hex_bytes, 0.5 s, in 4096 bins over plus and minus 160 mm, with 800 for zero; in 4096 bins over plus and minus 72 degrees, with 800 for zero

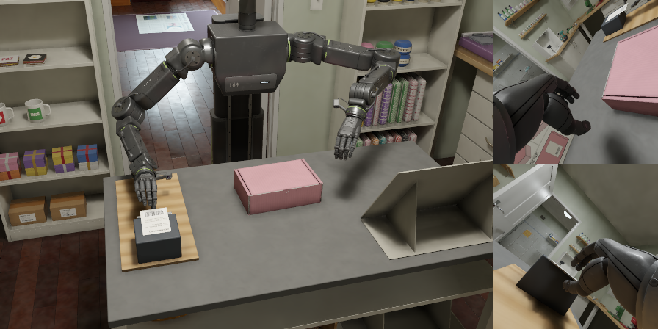R -261 884 1216, 20 53 -83, 13 -85 -51, 28, tips 13 20 104, 18 60 105, 4 60 106, -11 60 102, -23 62 92. L 310 811 1404, -8 98 -16, 43 18 88, 44, tips 13 -11 104, 18 -67 105, 4 -67 105, -11 -68 102, -23 -70 92. Base. Camera 975, 1 52 85, 100 -1 0

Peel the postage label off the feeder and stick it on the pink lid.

7FA8668AA800800800A828008008008008008008008008008008008008008008007FD7FD803800800800745800800800800800800800800800800800800800800800800800800
